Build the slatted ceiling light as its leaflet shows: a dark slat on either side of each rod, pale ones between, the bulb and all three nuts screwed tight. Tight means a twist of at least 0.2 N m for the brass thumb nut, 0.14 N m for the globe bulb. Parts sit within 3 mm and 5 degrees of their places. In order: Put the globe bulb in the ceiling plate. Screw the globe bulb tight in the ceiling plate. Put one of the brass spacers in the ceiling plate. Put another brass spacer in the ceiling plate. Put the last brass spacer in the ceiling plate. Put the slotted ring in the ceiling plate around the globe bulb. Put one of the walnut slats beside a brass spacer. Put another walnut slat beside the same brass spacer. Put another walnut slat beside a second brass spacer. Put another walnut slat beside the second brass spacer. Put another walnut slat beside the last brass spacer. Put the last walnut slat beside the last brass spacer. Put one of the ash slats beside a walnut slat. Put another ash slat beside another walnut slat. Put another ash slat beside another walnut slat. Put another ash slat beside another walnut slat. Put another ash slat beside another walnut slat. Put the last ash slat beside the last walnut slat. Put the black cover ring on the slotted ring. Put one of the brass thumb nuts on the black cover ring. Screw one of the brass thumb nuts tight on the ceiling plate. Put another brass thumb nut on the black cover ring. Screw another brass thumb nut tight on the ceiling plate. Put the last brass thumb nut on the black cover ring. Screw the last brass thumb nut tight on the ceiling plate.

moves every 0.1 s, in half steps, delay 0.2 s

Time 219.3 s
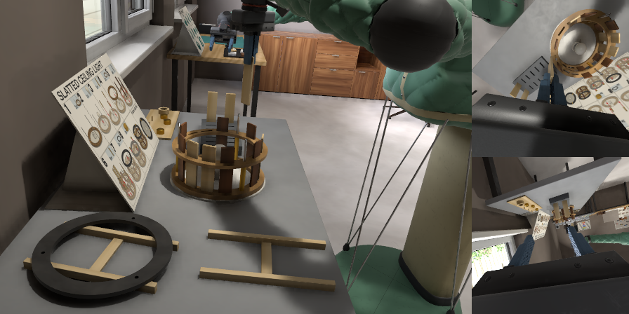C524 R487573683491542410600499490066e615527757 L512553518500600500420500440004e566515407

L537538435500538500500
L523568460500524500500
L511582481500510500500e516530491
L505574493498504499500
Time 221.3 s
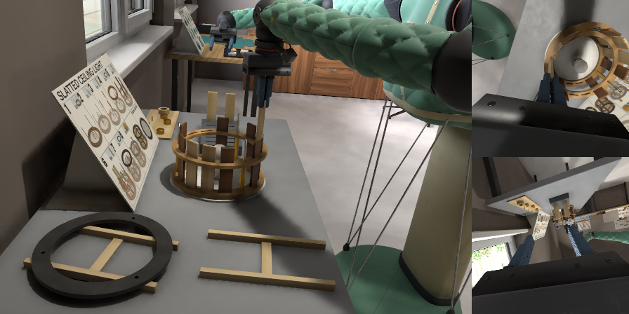C524 R487573683492542410600499490066e615527757 L521576501500600499404500471004e586524393

L503518497
L503540499
L501564498
L501572498
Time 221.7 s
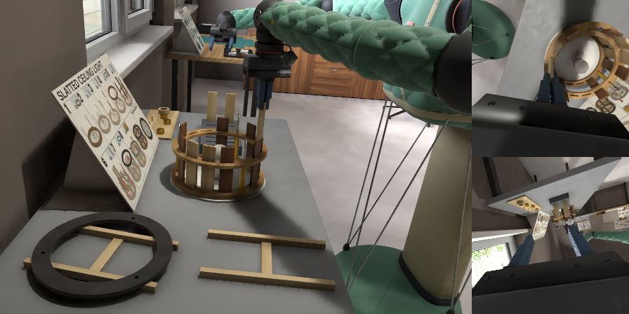C524 R487573683492542410600499490066e615527757 L521579501500600500404500471004e586525393

L503566497
L503546499e493516508
L503530499
L503522499
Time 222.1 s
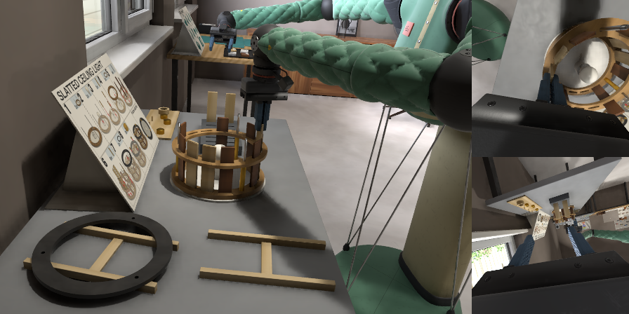C524 R487573683492542410600499490066e615527757 L521593501500600500404500471004e587531393

L503514499
hold
hold
L501502498
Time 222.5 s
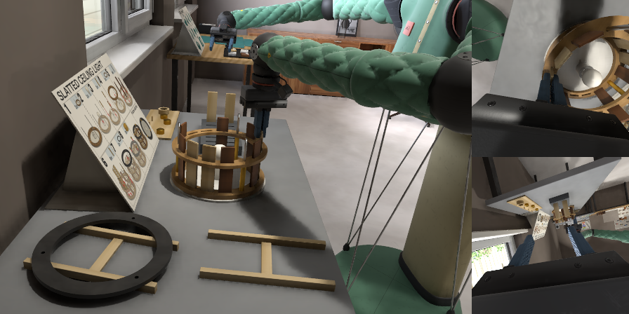C524 R487573683492542410600499490066e615527757 L521596501500600500404500471004e587533393

L501500498
hold
L501500496
L503500497
hold
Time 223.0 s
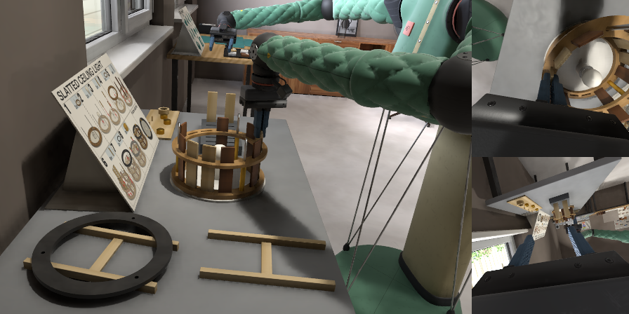C524 R487573683492542410600499490066e614527757 L521596501500600500404500471004e587533393

L504500499
hold
L502500501
L500502500
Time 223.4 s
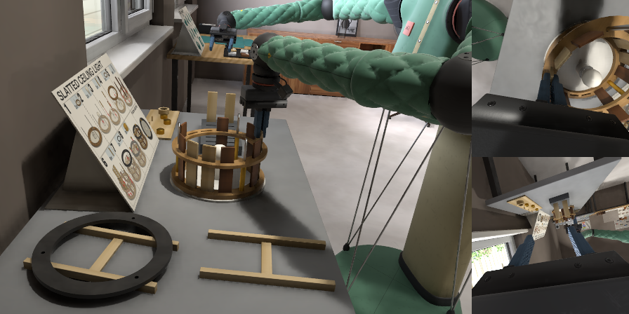C524 R487573683492542410600499490066e615527757 L521596501500600500404500471004e587533393

hold
L501502498
hold
L501502496
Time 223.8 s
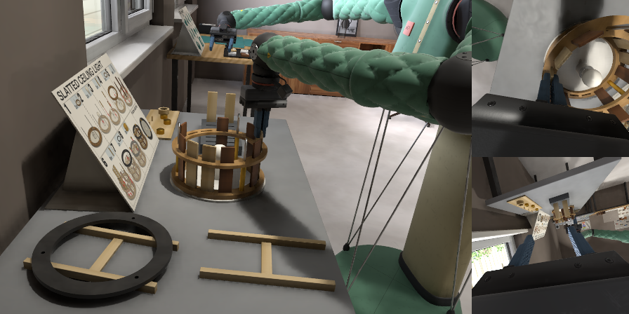C524 R487573683492542410600499490066e615527757 L521596501500600500404500471004e587533393

hold
L503502497
hold
L503504499
hold
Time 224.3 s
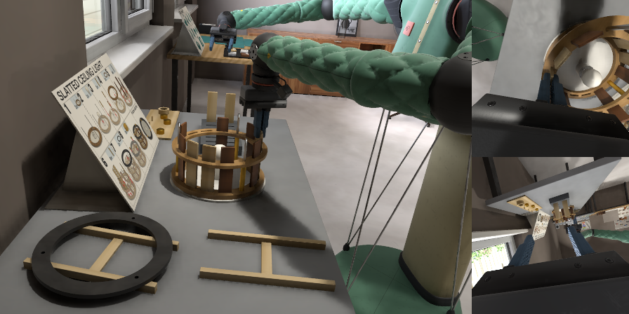C524 R487573683492542410600499490066e615527757 L521596501500600500404500471004e587533393

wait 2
L503502499
L503500499
L501500496
hold
L503500497
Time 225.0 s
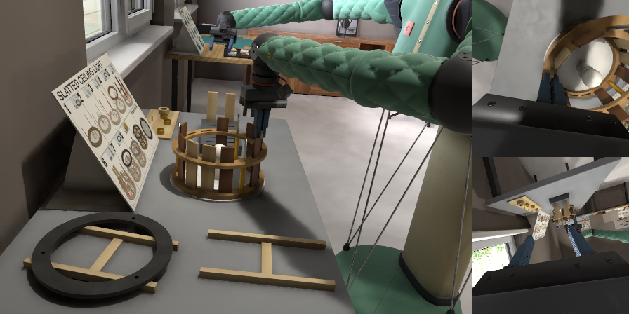C524 R487573683492542410600499490066e614527757 L521596501500600500404500471004e587533393

L505500498
L504500499
hold
L502500501
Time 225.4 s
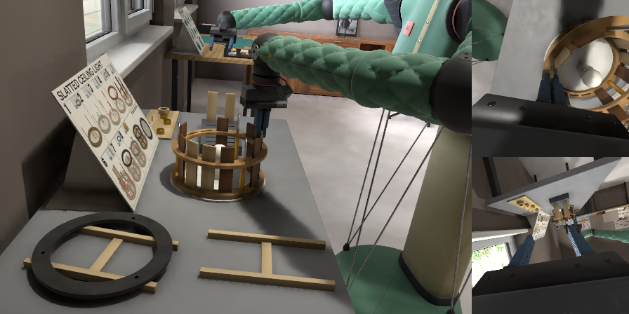C524 R487573683492542410600499490066e615527757 L521596501499600501404500471004e587533393

L500500500
hold
L499502497
hold
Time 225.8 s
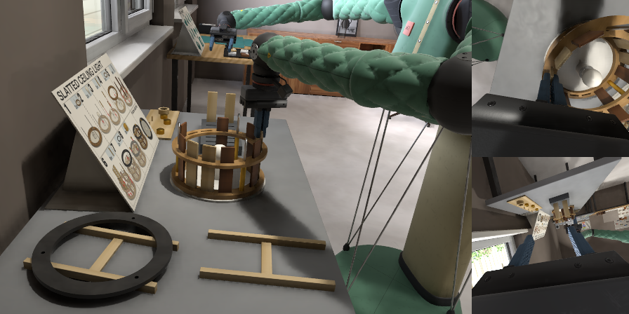C524 R487573683492542410600499490066e615527757 L521596501500600500404500471004e587533393

L501502496
L503502497
L506502496
L505502498
